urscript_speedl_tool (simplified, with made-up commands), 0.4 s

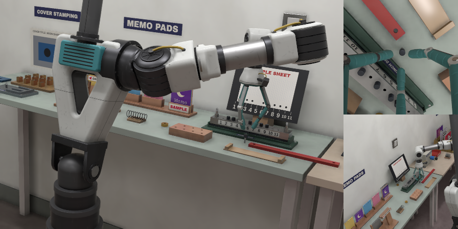R 291 465 1568, 0 100 1, -99 0 16, 31, tips 0 -22 199, 19 11 200, -19 11 200. Base. Camera 530, 2 27 96, 100 -7 0

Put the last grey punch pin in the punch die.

speedl(in_tool([0.001, 0.001, 0.007, 0.00, 0.00, 0.00]), a=5)
rq_move(212)
set_thumb([0.000, 0.000, 0.000])
set_index([-0.005, -0.001, -0.001])
set_middle([0.002, -0.003, -0.001])
set_base([0.000, 0.000, 0.000])
